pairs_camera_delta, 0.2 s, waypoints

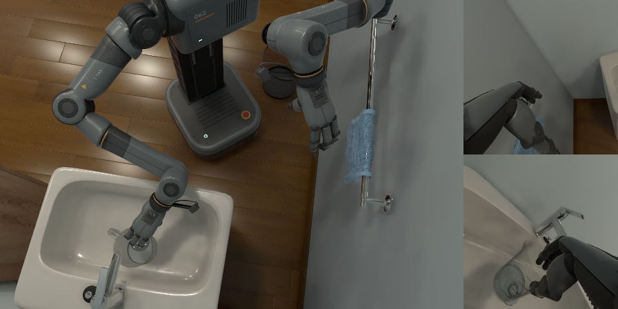R -266 243 1086, -35 41 84, -49 68 -54, 34, tips 17 21 124, 26 71 125, 6 71 125, -15 71 121. L 170 -66 829, -1 28 96, -50 -84 24, 96, tips 17 13 122, 29 -106 124, 6 -107 125, -18 -107 121. Camera 1263, 1 -28 -96

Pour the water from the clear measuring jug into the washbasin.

R: position x=-1 y=+7 z=+20 rotation rx=+0.0 ry=+0.0 rz=+0.0 grip=-8 thumb thumb_x=+0 thumb_y=+4 thumb_z=+0 index index_x=+0 index_y=-5 index_z=+0 middle middle_x=+0 middle_y=-5 middle_z=+0 ring ring_x=+0 ring_y=-6 ring_z=+0 | L: position x=+0 y=+0 z=+0
